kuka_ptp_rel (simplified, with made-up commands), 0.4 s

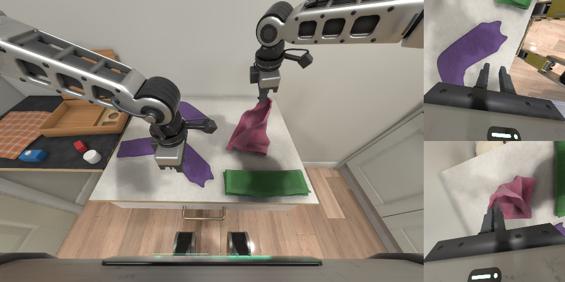R joints 109 29 -112 87 94 -82 150, 524 -170 285, 16 -18 -97, -98 5 -17, 3. L joints 110 29 -117 128 -86 66 3, 309 87 220, 0 0 -100, -100 1 0, 22. Torso joints 377. Base. Head 0 52. Camera 115 0 571, 62 0 -79, 0 -100 0

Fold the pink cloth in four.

R: PTP_REL {A1 -7.82, A2 -0.18, A3 -4.27, A4 -11.30, A5 -7.32, A6 8.42, A7 -7.19}
R: GRIP(0.6)
L: PTP_REL {A1 -0.02, A2 0.01, A3 -0.03, A4 0.01, A5 -0.05, A6 -0.02, A7 0.01}
